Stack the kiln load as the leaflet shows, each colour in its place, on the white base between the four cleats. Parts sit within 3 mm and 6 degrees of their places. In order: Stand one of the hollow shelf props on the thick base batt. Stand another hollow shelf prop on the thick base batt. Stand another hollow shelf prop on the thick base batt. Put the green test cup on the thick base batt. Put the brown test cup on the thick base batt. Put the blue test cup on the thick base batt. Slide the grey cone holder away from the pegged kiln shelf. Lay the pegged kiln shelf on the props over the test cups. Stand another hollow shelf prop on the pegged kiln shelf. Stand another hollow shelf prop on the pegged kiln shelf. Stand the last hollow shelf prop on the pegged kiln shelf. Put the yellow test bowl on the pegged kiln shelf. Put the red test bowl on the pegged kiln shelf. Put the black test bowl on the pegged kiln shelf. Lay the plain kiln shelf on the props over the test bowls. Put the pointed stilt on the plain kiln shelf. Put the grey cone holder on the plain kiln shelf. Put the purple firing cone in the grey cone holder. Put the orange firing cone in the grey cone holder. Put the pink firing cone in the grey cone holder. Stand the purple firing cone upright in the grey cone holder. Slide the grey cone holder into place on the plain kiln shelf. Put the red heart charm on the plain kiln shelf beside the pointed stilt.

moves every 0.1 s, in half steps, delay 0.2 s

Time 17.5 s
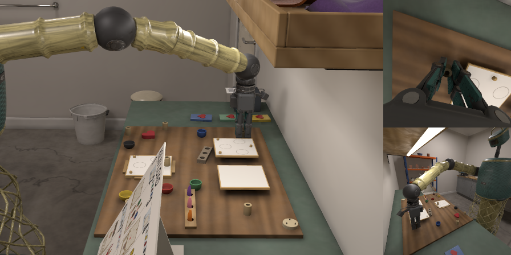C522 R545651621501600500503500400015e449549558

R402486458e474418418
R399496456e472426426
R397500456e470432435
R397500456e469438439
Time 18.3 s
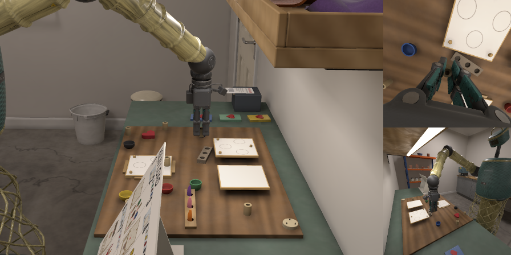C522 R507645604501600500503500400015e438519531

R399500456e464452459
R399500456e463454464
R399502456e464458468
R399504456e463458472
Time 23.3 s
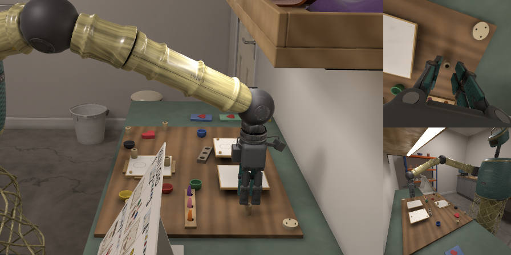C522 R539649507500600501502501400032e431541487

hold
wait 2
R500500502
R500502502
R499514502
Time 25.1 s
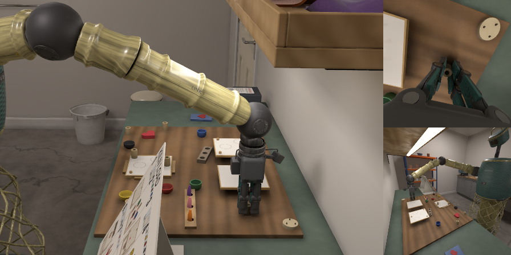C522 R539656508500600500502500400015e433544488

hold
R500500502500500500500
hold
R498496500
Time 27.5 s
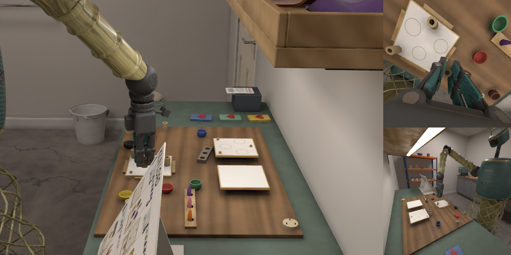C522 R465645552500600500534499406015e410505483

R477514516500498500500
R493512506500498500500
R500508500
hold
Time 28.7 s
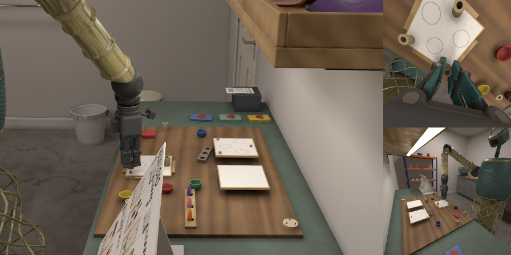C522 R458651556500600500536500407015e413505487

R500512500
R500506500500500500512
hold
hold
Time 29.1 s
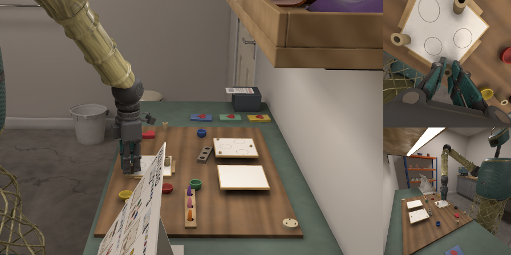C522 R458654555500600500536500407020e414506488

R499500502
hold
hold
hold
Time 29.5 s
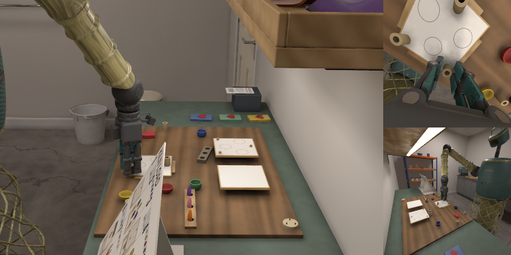C522 R458654556500600500536500407027e414506488

R502476500500498500504e486496483
R512454497500496500500
R536448487500484500500
R564454477500472500504
R582476472500466500500e500534467
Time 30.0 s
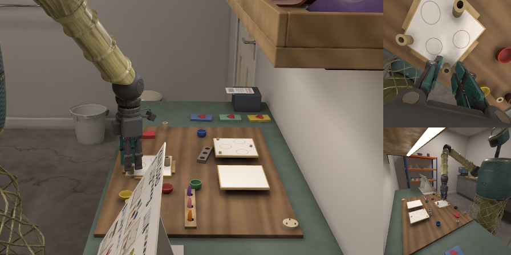C522 R460648555500600500539500408031e411505484

R587496469500464500503e514546474
R589506467500464500500e523550482
R589508469500464500504e524548490
R587510469500462498500e526548496
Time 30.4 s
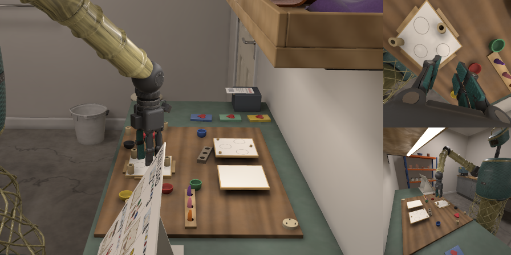C522 R478643549500600500561500421038e413513479

R587510469500462498503e527546500
R583512470500466498500e527544502
R574516474500470498500e526542504
R550518484500478498500
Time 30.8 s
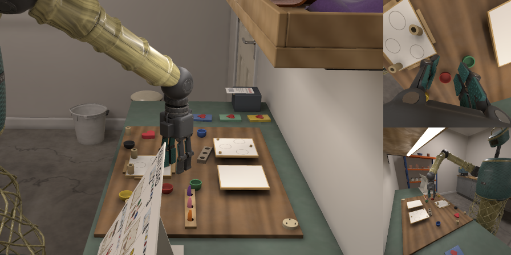C522 R496645542499600500580501440046e419524478

R525518492500488498500
R508512498
R502506501
hold
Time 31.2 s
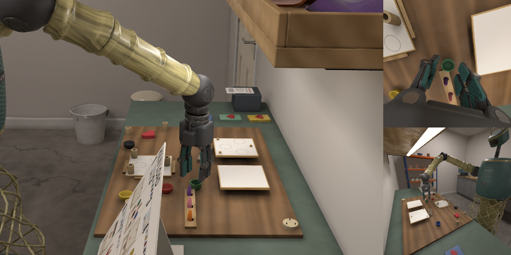C522 R506649539499600500588501452046e422529479

hold
hold
hold
hold
hold
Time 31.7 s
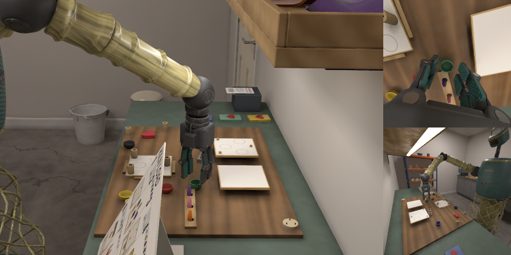C522 R506650539500600500588500452046e422529479

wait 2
R499514502
R499528502
R498532500
R498526500
R498516500
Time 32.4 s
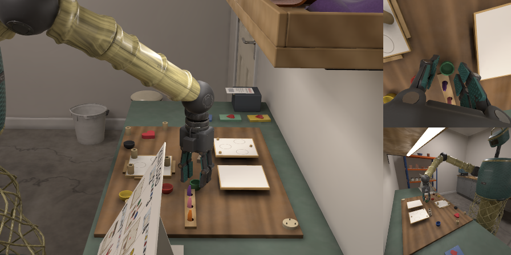C522 R506655539500600500588500452046e423531480

R498508500
hold
hold
R500500502500500500481
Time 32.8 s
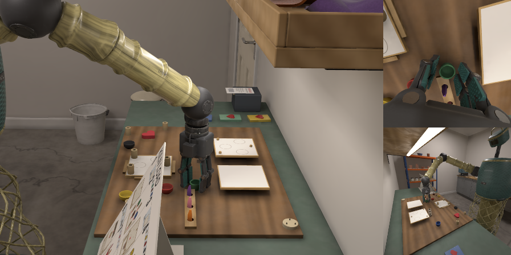C522 R506657539500600500588500452046e424532481

hold
hold
R500498500
hold
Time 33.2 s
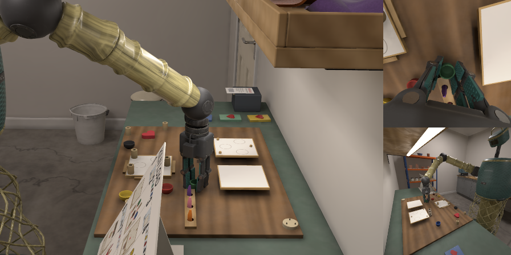C522 R506657539500600500588500452029e424532481

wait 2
R492480510500502500500e493490497
R483460523500504500500e489476498
R466452547500510500500e490460511
R449456572498516500500e493452524
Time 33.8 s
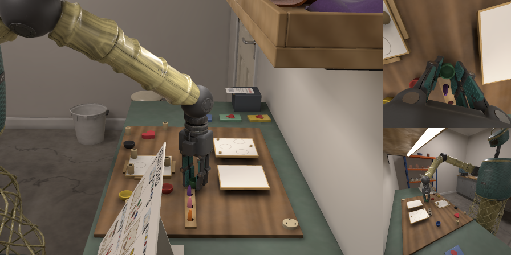C522 R505655540500600500587500451029e424531481

R440468584498520500500e498454533
R436474587500522500500
R436476587500522500500
R435480589500522502500e504458551
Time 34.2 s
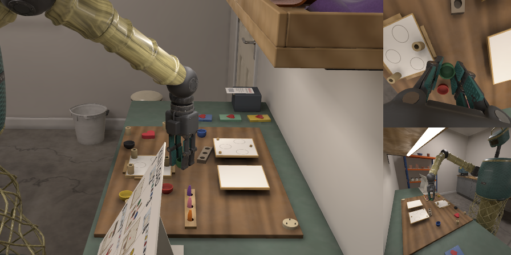C522 R492646557501600500579499439029e422519487

R437492589500522502500e508468552
R443506581500520502500e513476554
R460526557502514500500
R477540532
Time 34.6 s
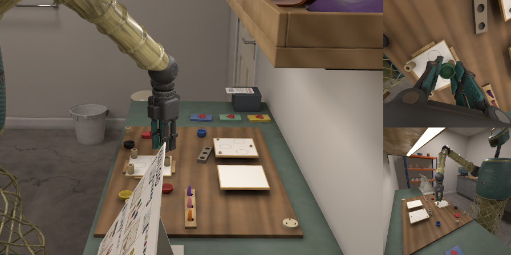C522 R479644576500600499569499427029e424511499

R491534512500502502500
R499520502
R500508500
hold
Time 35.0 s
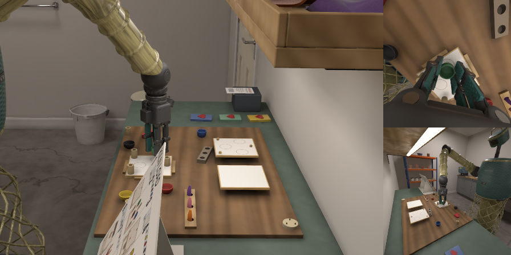C522 R476650580500600499566500425029e426512504

R500500500
hold
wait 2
R498512500
R500522500
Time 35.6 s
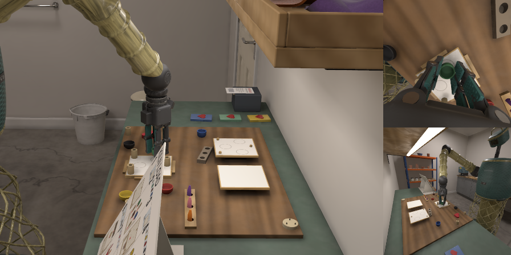C522 R476651580500600500566500425029e427512505

R500520500
R500510500500500500513
hold
hold
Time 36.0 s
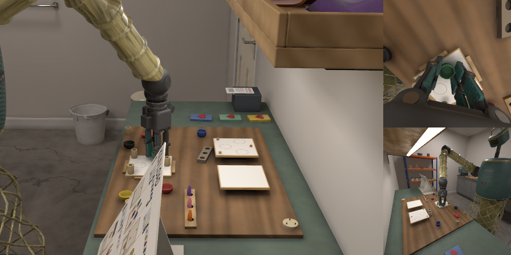C522 R476655580500600500566500425031e428514506

hold
hold
hold
R499478496500502500504e490492484
R498458484e478484468
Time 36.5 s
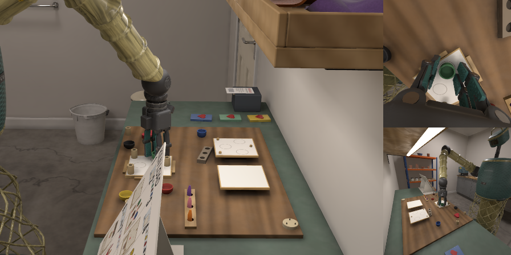C522 R476655579500600500566500425042e428514506

R495452452502502500500
R491462420500504500500
R491478399500506500500e448488420
R489494394500506500500e452504417
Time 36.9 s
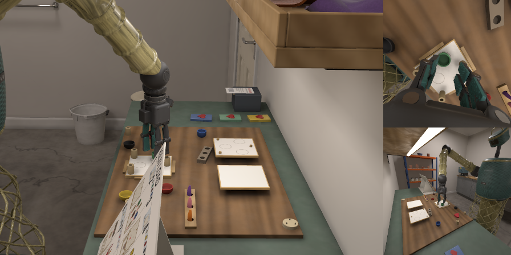C522 R475646570500600500565500424046e421510495

R489502392500506500500e450508419
R491500393500508500500e450506426
R489502394498508500500e448510428
R489502392498506500500e446512428
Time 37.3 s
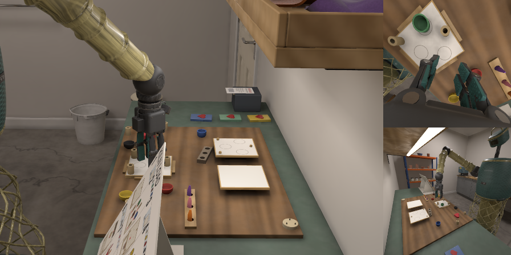C522 R473645547500600501561501421046e410511477

R489502392498506500500e445514431
R491500393498508500500e441514434
R489502394498508500500e442518438
R490502396498506500500e441520440
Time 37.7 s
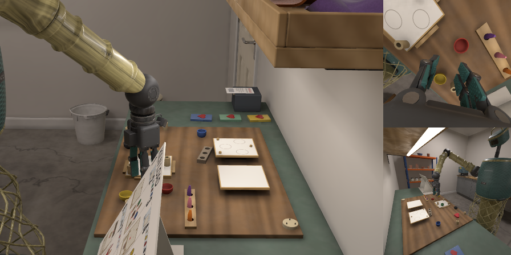C522 R471646523500600500556500417046e397514462

R491504401500506500500
R491510412
R494514440498504500500
R497516470
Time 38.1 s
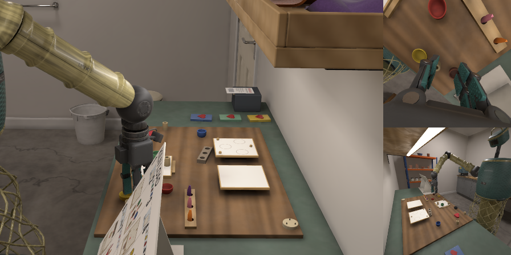C522 R469647504500600501553501415046e388518452

R500510492
R500506500
hold
hold
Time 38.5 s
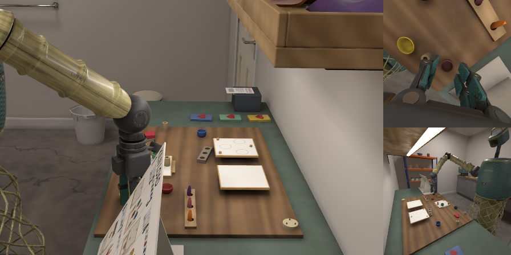C522 R468650498500600500552500415046e385520449

hold
R500498502
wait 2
R500514502e505510497
R500528502e515516501
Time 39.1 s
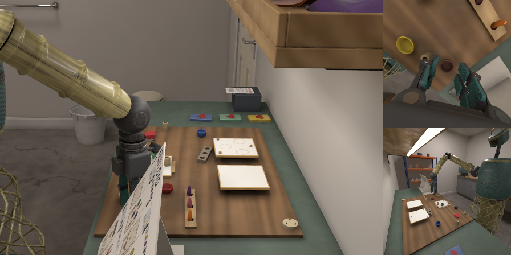C522 R468650497500600500552500415046e385520449

R500532502e515514503
R500524502e513510503
R500514502e509506502
R500506502e502502500
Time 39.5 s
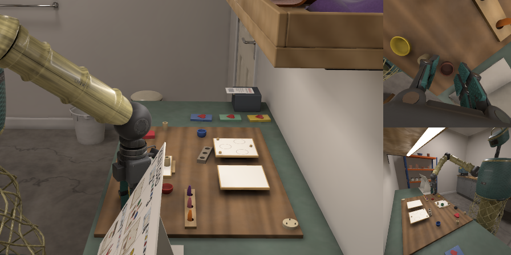C522 R469655498500600500552500415046e388523449

hold
hold
R498498500500500500481
hold
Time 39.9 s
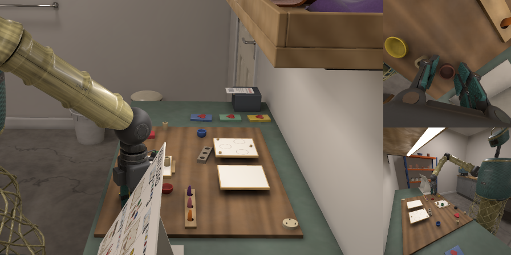C522 R469657498500600500552500415046e388523449

hold
hold
hold
hold
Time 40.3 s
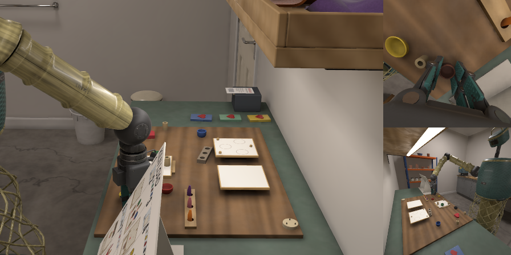C522 R469657498500600500552500415029e388523449

R499478506
R500454516
R496442544e495468514
R493448576e511464528
R494464596e531464544
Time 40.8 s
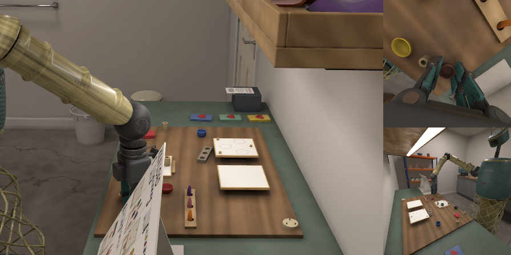C522 R469651500500600500552500415029e387519450

R494482606e543468553
R491492609e551472560
R491496609e552474564
R491496609e553476566
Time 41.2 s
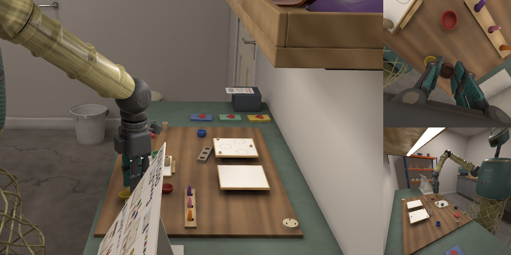C522 R467644520500600500552500415029e395512462

R491496611e551480568
R493496611e550482572
R493498609e549484575
R492504607e549488577
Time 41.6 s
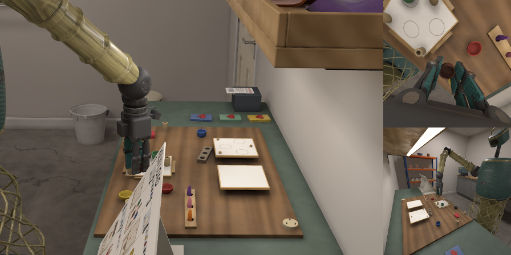C522 R465644544500600500552500415029e406507477

R492516598e550496574
R494528571e543506560
R498534542e532514538
R497528515e519514518
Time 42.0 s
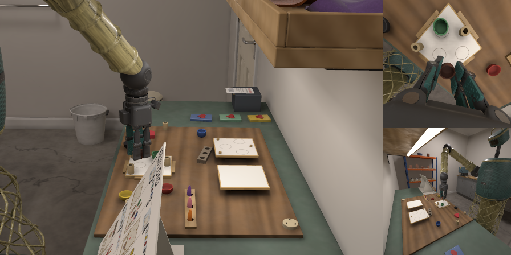C522 R463645563500600499552500415029e415505490

R499516502e509508504
R500508500e504504499
Re502504500
hold
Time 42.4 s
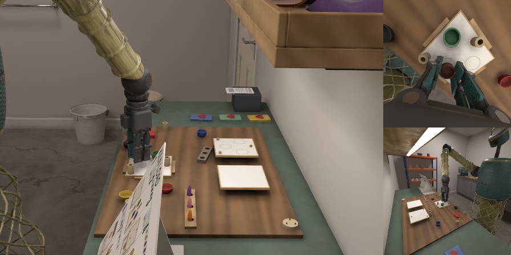C522 R463651569500600500552500415029e420507496

hold
hold
R500500500
hold
hold
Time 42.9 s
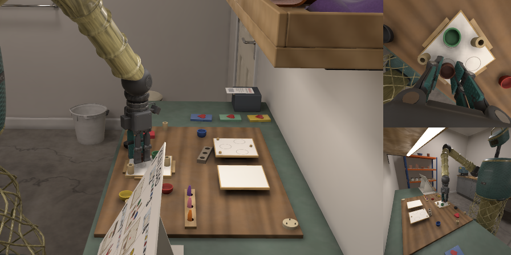C522 R463651569500600500552500415029e420507496

R500500500
hold
R500500500
hold
R500502500
R500510500
R500518500
R500516500
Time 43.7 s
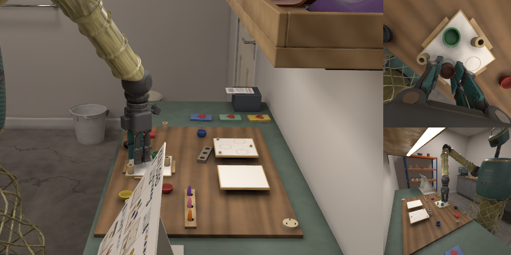C522 R463652569500600500552500415029e420508496

R498508500500500500513
hold
hold
hold
